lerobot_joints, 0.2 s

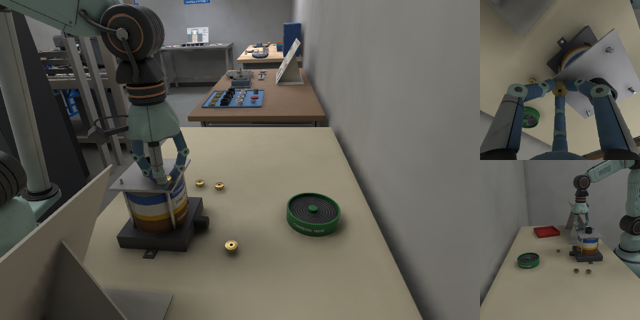R joints -1 -10 115 0 64 -102, 333 5 166, -1 0 -100, -22 98 0, 19, tips 0 -17 145, 15 10 145, -15 9 146. Torso joints 168. Base. Camera 500 -430 431, -4 88 -47, 100 2 -5
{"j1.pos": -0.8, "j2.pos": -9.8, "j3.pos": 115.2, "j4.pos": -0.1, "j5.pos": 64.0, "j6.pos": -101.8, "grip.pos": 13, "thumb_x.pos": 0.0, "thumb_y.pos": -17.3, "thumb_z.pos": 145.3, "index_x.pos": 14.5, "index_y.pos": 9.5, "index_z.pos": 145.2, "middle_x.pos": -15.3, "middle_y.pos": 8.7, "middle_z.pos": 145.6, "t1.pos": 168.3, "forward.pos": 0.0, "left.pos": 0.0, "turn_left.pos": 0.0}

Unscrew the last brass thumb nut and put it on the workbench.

{"j1.pos": -0.9, "j2.pos": -9.7, "j3.pos": 115.2, "j4.pos": -0.3, "j5.pos": 64.0, "j6.pos": -119.2, "grip.pos": 3, "thumb_x.pos": 0.0, "thumb_y.pos": 3.3, "thumb_z.pos": 133.7, "index_x.pos": -9.5, "index_y.pos": -7.3, "index_z.pos": 128.2, "middle_x.pos": 10.4, "middle_y.pos": -5.7, "middle_z.pos": 127.8, "t1.pos": 168.4, "forward.pos": 0.0, "left.pos": -0.2, "turn_left.pos": 0.0}
